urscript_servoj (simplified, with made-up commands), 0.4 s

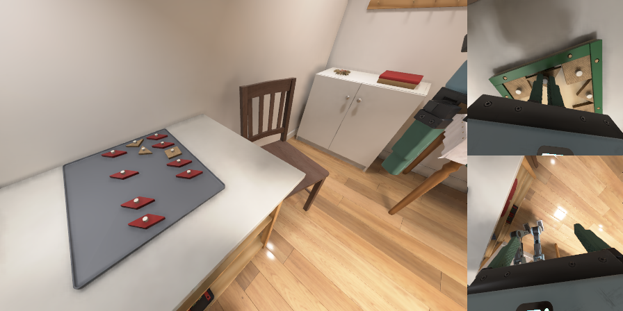R joints 150 58 -76 117 -59 114 -112, 386 -277 276, 0 0 -100, 0 -100 0, 110. L joints 128 113 -90 82 -92 93 -107, 225 756 50, 1 -1 -100, 97 26 0, 10. Torso joints 295. Base. Head 0 41. Camera 232 1 423, 75 1 -66, 1 -100 0
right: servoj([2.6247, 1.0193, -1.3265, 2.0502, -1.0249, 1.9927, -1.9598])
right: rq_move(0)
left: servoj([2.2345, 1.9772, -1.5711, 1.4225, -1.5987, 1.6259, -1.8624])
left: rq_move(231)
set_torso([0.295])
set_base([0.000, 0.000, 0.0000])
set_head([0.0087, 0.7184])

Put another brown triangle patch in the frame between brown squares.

left: servoj([2.2288, 1.9813, -1.5999, 1.4248, -1.5912, 1.5924, -1.8634])
left: rq_move(255)
